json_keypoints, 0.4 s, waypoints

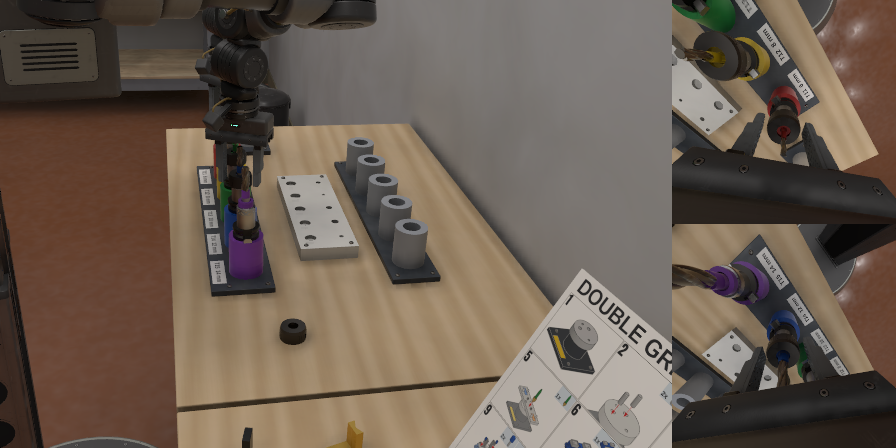R 342 6 149, 0 0 -100, -85 53 0, 53. L 386 302 150, 0 0 -100, -53 85 0, 53. Base. Camera 42 -1226 738, 33 82 -47, 94 -34 6
{"right": {"points": [342.5, 5.6, 269.4, 373.5, -13.7, 149.4, 311.2, 24.8, 149.5]}, "left": {"points": [385.8, 301.9, 269.8, 366.9, 332.7, 149.7, 405.5, 271.0, 149.8]}, "base": [0.0, 0.0, 0.000]}

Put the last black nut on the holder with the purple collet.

{"right": {"points": [343.4, 0.9, 313.1, 381.4, -12.7, 193.0, 304.8, 14.4, 193.2]}, "left": {"points": [384.6, 301.9, 315.1, 357.4, 325.8, 195.1, 412.4, 278.0, 195.2]}, "base": [0.2, 0.0, 0.000]}
